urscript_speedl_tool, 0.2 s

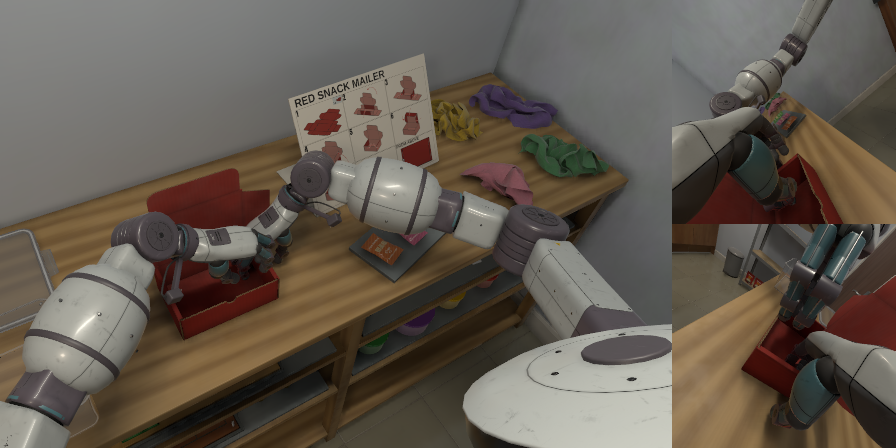R -63 1002 761, -2 100 6, -87 1 -50, 55, tips 21 24 153, 30 107 155, 6 92 154. L -89 905 667, 20 95 24, -86 29 -42, 40, tips 21 -28 153, 30 -89 154, 6 -89 154. Base. Camera 1034, 7 75 66, 100 -10 0

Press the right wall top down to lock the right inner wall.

speedl(in_tool([-0.012, 0.001, -0.171, 0.00, 0.00, 0.00]), a=5) # right
rq_move(146) # right
set_thumb([0.000, 0.000, 0.000]) # right
set_index([0.000, -0.036, -0.001]) # right
set_middle([0.000, 0.000, 0.000]) # right
speedl(in_tool([-0.018, 0.088, -0.028, -0.27, -0.06, -0.21]), a=5) # left
rq_move(168) # left
set_thumb([0.000, 0.000, 0.000]) # left
set_index([0.000, 0.000, 0.000]) # left
set_middle([0.000, 0.000, 0.000]) # left
set_base([0.000, 0.000, 0.00])
